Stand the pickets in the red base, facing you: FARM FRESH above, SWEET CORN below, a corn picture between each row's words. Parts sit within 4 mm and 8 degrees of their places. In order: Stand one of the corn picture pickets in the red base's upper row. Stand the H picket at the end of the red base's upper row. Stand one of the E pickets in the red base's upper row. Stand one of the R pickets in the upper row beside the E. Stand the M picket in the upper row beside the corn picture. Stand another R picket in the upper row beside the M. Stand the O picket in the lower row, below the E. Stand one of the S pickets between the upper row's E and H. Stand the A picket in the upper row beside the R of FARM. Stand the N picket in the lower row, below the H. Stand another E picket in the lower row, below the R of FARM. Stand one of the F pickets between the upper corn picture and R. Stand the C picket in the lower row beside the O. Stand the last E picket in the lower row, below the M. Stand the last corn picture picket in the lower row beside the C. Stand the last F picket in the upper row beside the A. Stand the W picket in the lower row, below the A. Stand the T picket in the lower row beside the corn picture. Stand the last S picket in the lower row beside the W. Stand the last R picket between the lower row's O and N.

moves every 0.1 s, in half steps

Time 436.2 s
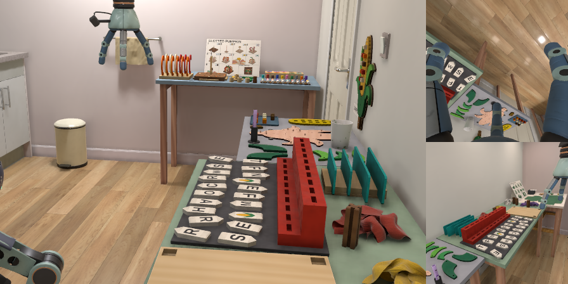C516 R436542598499600500488500599142t500418647i571541647m429541647e364452557

hold
B504500498
B514499492
B527498484
B539497478
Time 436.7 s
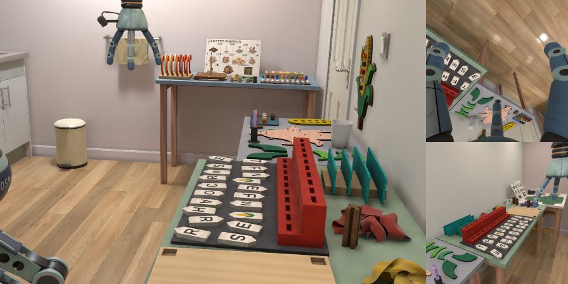C516 R445542595499600500491500600142t500418647i571541647m429541647e370452557

B549496472
B557495468
B561494465
B562494464
B559494466
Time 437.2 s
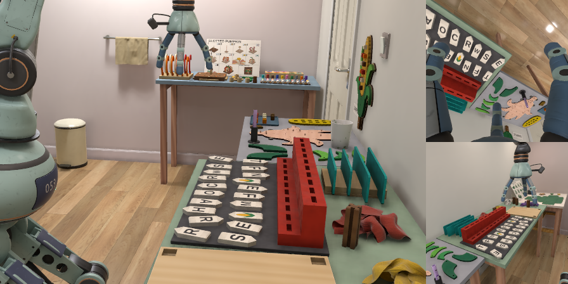C516 R482542582499600500504500600142t500418647i571541647m429541647e401452554

B554495469
B546496473
B535497479
B522498487
B509500495
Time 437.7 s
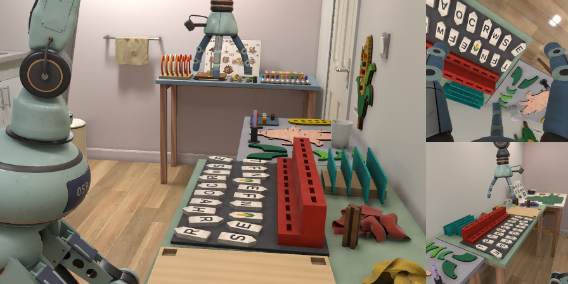C516 R505542572499600500512500599142t500418647i571541647m429541647e424452549

hold
hold
hold
hold
hold
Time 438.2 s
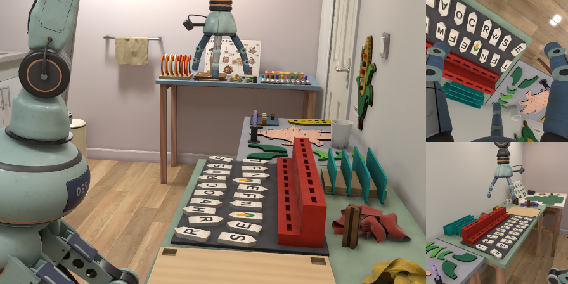C516 R504542572499600500512500599142t500418647i571541647m429541647e424452549

hold
hold
R500510500e500510500
R500526500e502524499
R500538500e502536499
R500540500e502540499
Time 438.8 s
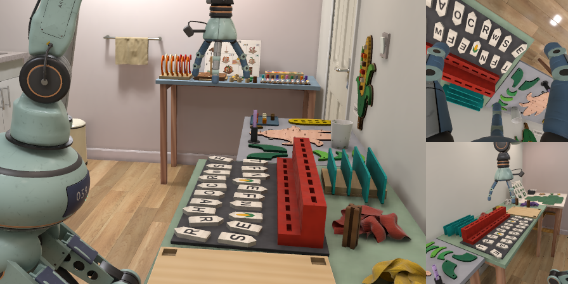C516 R504547572499600500512500599142t500418647i571541647m429541647e425457549

R500536500e499538498
R500520500e499522498
hold
hold
hold
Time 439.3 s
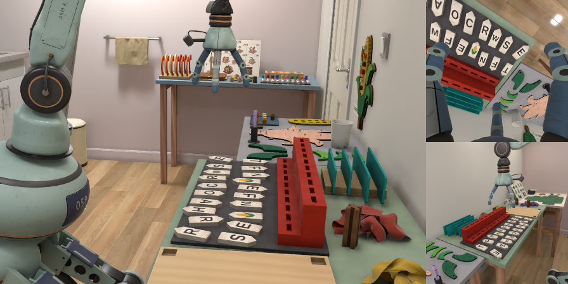C516 R504552572499600500512500599142t500418647i571541647m429541647e425462549

hold
R500498500t500501500i499500500m501500500
R501490497t500512500i490494500m510494500
R504482495499496498500
R510492489494482494500t500510499i491495499m509495499
R515508486487466489500t500507499i491495499m509495499
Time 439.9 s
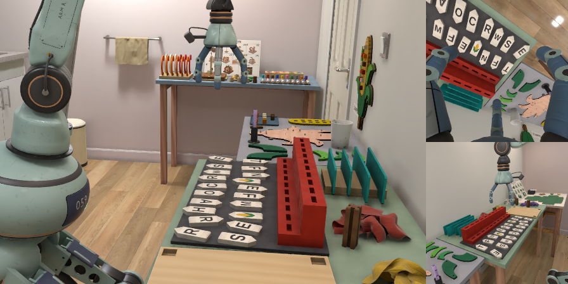C516 R505550571501600498506502600124t500430647i560535647m440535647e424462549

R521526480479448485500t500506500i490494500m510495500
R527540475474432480500t500505500i490494500m510494500
R531554470469422479500t500506500i489494500m511494500
R533564466469420479500t500507500i490494500m510494500
R534572463470420481500t500508500i490494500m510494500
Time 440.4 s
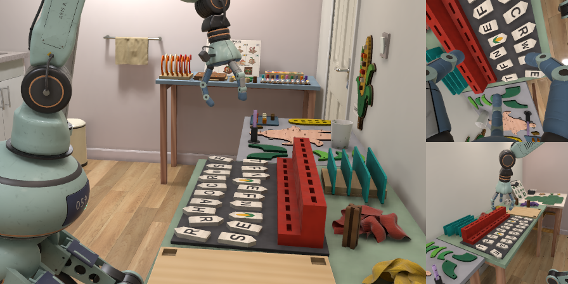C516 R513562563524595483448528581094t500440646i545526647m455526647e424462549

R532576464470420481500t500509500i490494500m510494500
R528576469471418482500t500509500i490494500m510494500
R523570472473420486500t500509500i490494500m510494500
R515562479482436490500t500511500i490494500m510494500
R509554488491454493500t500512500i490494500m510494500
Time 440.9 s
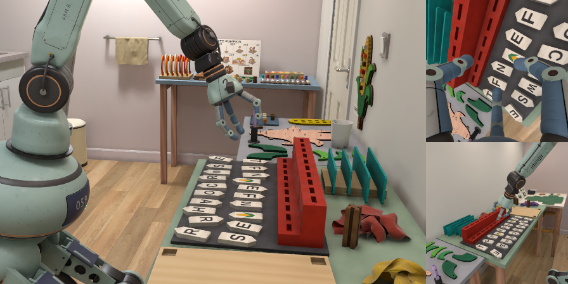C516 R521581555549586488416550520062t500454647i531518647m469518647e431464549

R505538492498474497500t500512500i495498500m504497500
R502522496502490499500t500512500i496498500m504498500
R499510498t500503500
Rt500507498i487493496m513493496
Rt500505500i499499500m501499500
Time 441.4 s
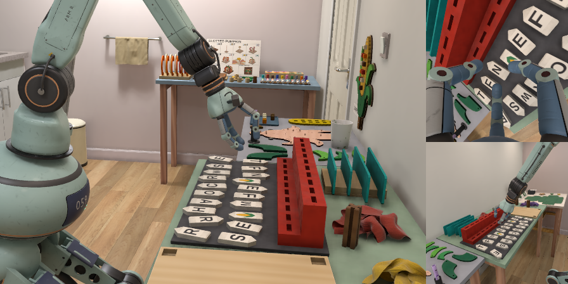C516 R522587554551586494415551510043t500467647i524514647m476514647e435465548

Rt500509498i491495497m509495497
Rt500502501i505503502m495503502
R499492503497502499500
R500488504493504500500
R497502502488506500500
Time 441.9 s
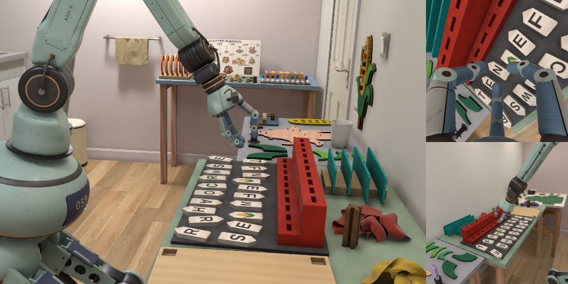C516 R522585554551585491415552510037t500473646i523513647m477513647e434465549

R497522499488506496500
R500540500494504494500
R500554500501500495500
R498556501509496499500
R497552499512492504500
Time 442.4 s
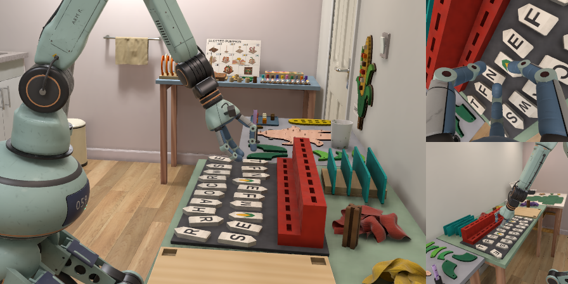C516 R521594554554583487417555509038t500473647i523514647m476514647e442469551

R499538498510494505500
R499524498508496505500
R500510500
hold
hold
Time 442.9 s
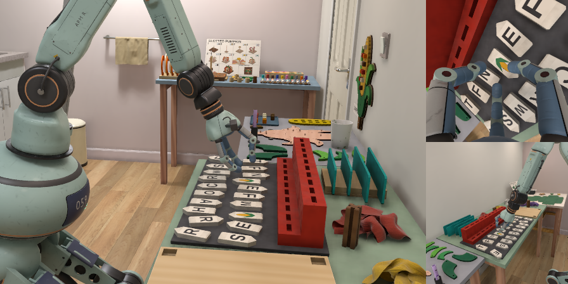C516 R521602554551586495415551510038t500473647i523514647m476514647e447472550

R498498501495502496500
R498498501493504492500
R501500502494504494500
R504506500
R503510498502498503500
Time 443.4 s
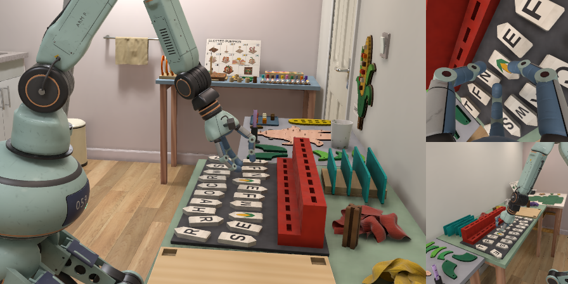C516 R521602554554584490417555510038t500473647i523514647m476514647e447472551

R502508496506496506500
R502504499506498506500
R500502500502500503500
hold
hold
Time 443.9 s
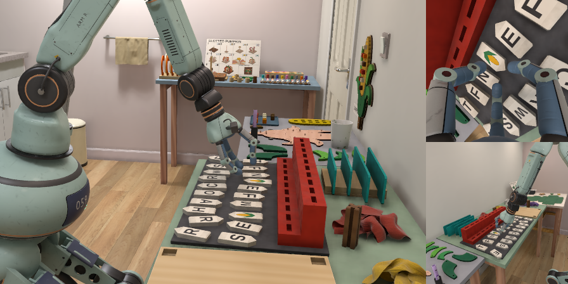C516 R521603554551586494415551510038t500473647i523514647m476514647e448473550

R504490500496502493500
R512484500492504491500
R528490500493504492500
R540500497496502498500
R533508497503500505500
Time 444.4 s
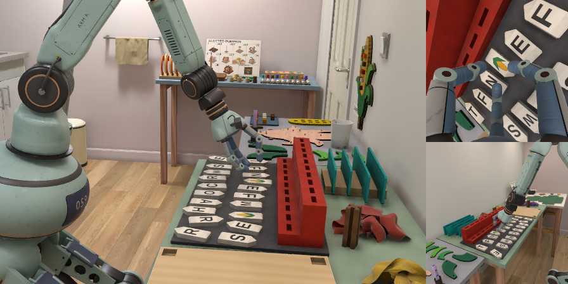C516 R527601554555583489417556509038t500473647i523514647m476514647e450474551

R515512498510496508500
R504506500509496507500
hold
R500500500500500500500
hold
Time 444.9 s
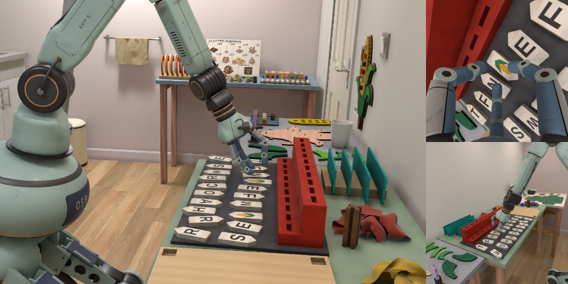C516 R529603553551586493415551511038t500473647i523514647m476514647e451475550

hold
hold
hold
R500518500500502500500
R500536500500504500500
R501532502
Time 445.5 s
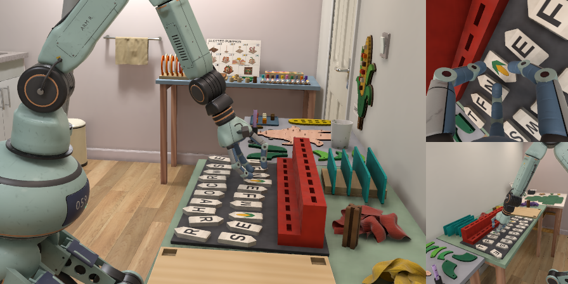C516 R529606553551586493415551511038t500473647i523514647m476514647e454477550

R501520502
R500510500
R499508498
hold
hold
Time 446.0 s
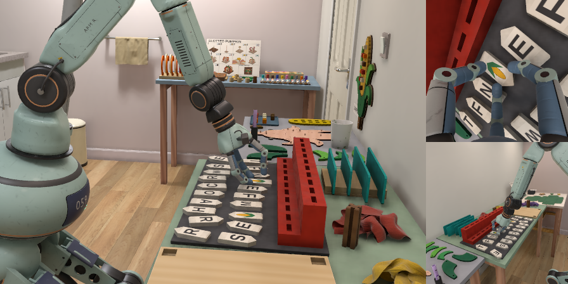C516 R529610553551586492415552512038t500473647i523514647m476514647e457479551

hold
R498500501t500511500i490494500m510494500
R497500502t500503499i496497498m505497498
Rt500507498i491494496m510494496
Rt500506498i490495496m510495496
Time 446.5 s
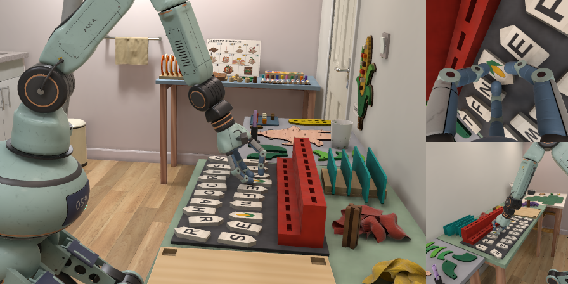C516 R528610554551586492415552512026t500480645i520509646m481509646e456479551

hold
Rt500504499
hold
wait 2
R500488500
R502474499501504497500
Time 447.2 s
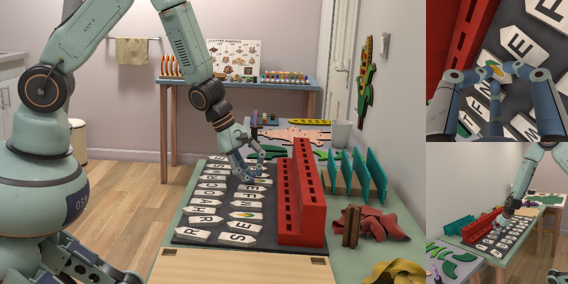C516 R528609554551586492415552512021t500485644i519507647m481507647e456479551

R505458497505518492500
R511446496510532489500
R514448489521550488500
R516454484535564488500
R515466482551562495500
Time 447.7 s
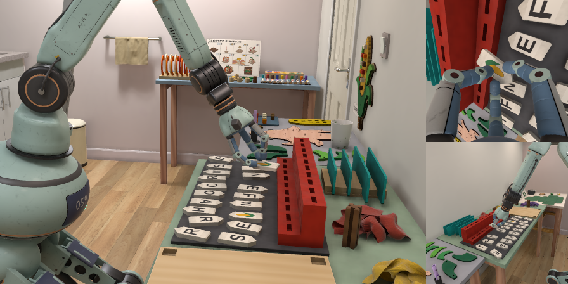C516 R531597551555583486432553550021t500485644i519507647m481507647e448473550

R511478479564554501500
R515472479573546498500
R521464480578540493500
R521462480575542490500
R522462478573548486500
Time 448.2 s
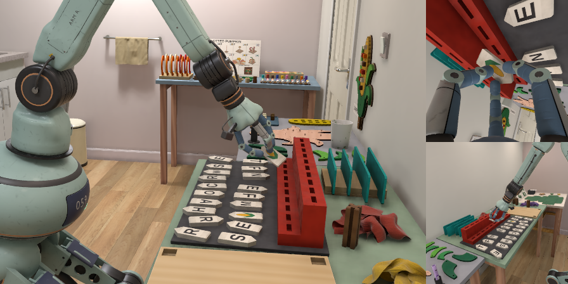C516 R536588547558580517467504594021t500485644i519507647m481507647e444471542

R522470478569556487500
R522478478565564491500
R522476482564566494500
R526472485563568492500
R527472486560568492500
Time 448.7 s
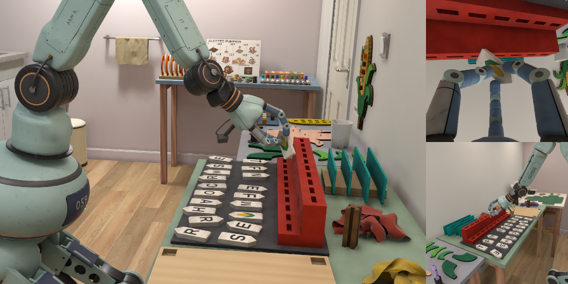C516 R542581542576562521516451586021t500485644i519507647m481507647e445471540

R527476486563570492500
R527482486566570493500
R525488487566568493500
R526492489557560494500
R526498489548550495500
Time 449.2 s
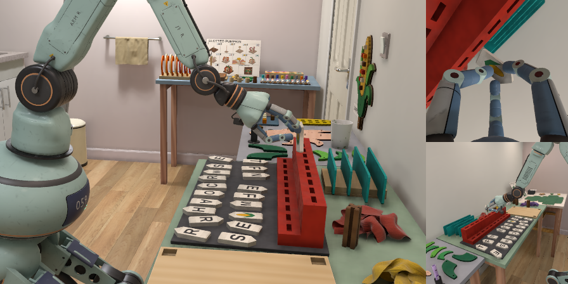C516 R551575537587549499549414515021t500485644i519507647m481507647e447472543

R524504493530534496500
R521506497512518497500
R512504497
hold
R500500500500500500500
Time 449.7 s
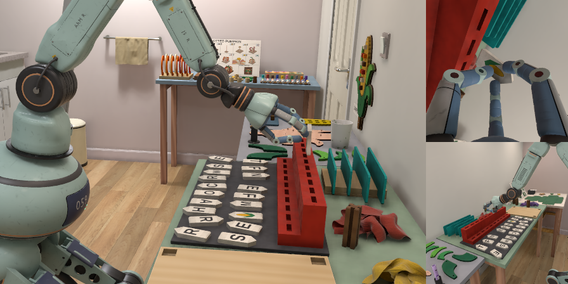C516 R555576536587548491548413493021t500485644i519507647m481507647e450474544

hold
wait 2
R498504501
R498508501503500501500
R500512500504500502500
R500512500502500503500
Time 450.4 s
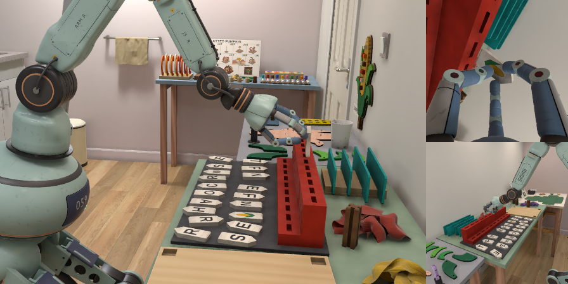C516 R555578536587549491549413492021t500485644i519507647m481507647e451475544

R499510503502500503500
R499510503
R498512501501500502500
R500512500
R500512500
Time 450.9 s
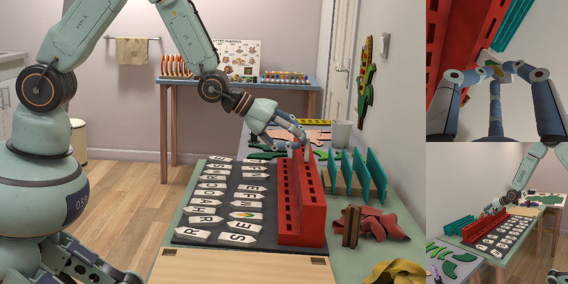C516 R555581537586551492551414491021t500485644i519507647m481507647e452476544

R500510500
R500510500
R500512500
R500512500
R500508500
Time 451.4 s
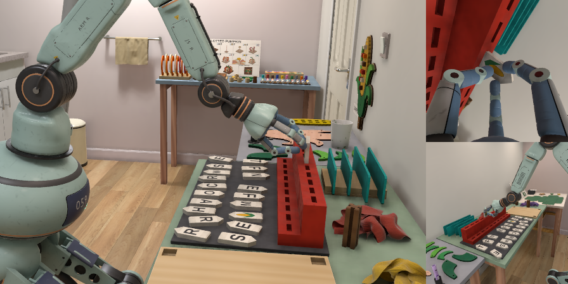C516 R555584537586551492551414491021t500485644i519507647m481507647e455478544

hold
hold
hold
R498500501
Rt500497501i494500498m506500498
R497498499t500491502i500504499m500504499
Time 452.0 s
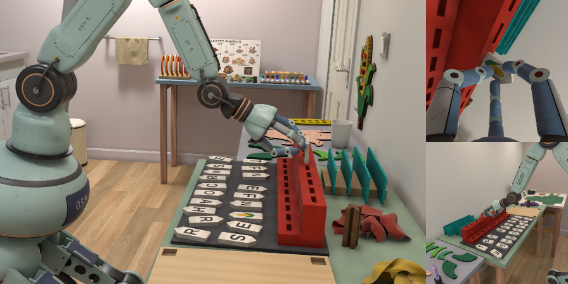C516 R554584537586551492550414491022t500485644i519507647m481507647e455478544

R496496500t500488502i504506500m496506500
R484492500i505506500m495506500
R468486498496496500500
R448484487481484504500i502502500m498502500
R433488477465470507500
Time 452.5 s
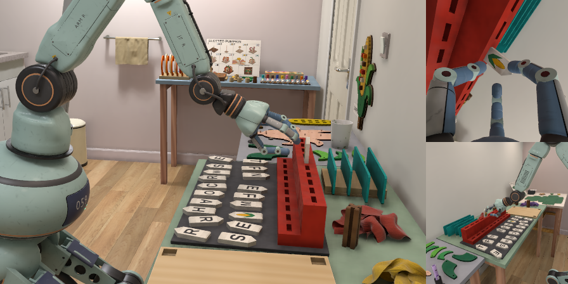C516 R548581536585552493552414499039t500473646i524514647m476514647e449474543

R430496472446458511500
R437502473434448511500
R443506471432444511500
R443510467431444513500
R440514466431444513500
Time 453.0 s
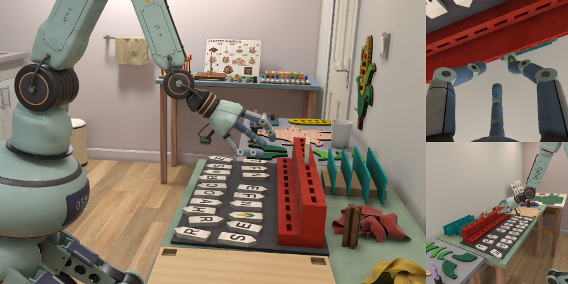C516 R530582528581559501543440568039t500473646i524514647m476514646e439468539

R439516464431444513500
R439518464433442512500
R439520464434440514500
R441522463434440514500
R443524464434440514500
